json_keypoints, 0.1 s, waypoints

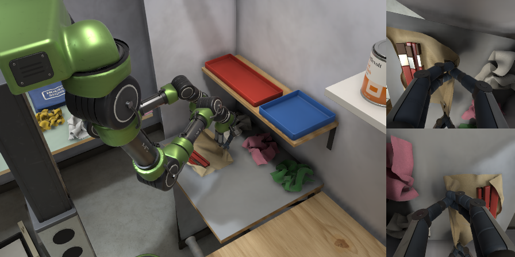R 558 34 981, -1 0 -100, -100 -6 1, 0, tips 0 -4 145, 12 0 146, -12 4 148. L 539 203 981, -1 0 -100, 100 9 -1, 0, tips 0 7 145, 12 -2 146, -12 -4 147. Base. Camera -50 -884 1997, 35 68 -64, 86 -50 -7
{"right": {"points": [558.3, 34.3, 1100.6, 567.5, 34.9, 980.6, 547.5, 33.7, 980.7], "thumb": [0.0, -4.0, 145.3], "index": [11.5, -0.3, 145.8], "middle": [-11.5, 4.4, 147.8]}, "left": {"points": [540.1, 202.5, 1100.9, 549.3, 203.8, 980.8, 529.4, 202.0, 981.0], "thumb": [0.0, 7.5, 145.1], "index": [11.5, -2.4, 146.1], "middle": [-11.5, -3.6, 146.8]}, "base": [0.0, 0.0, 0.000]}

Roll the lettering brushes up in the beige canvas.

{"right": {"points": [576.9, 33.8, 1076.9, 587.0, 34.2, 957.0, 567.0, 33.0, 956.9], "thumb": [0.0, 17.0, 133.0], "index": [11.5, -14.8, 137.6], "middle": [-11.5, -15.5, 137.6]}, "left": {"points": [562.9, 204.2, 1077.8, 572.4, 204.9, 957.8, 552.5, 203.0, 957.8], "thumb": [0.0, -14.1, 133.2], "index": [11.5, 13.3, 137.2], "middle": [-11.5, 13.7, 137.4]}, "base": [0.1, -0.1, 0.000]}
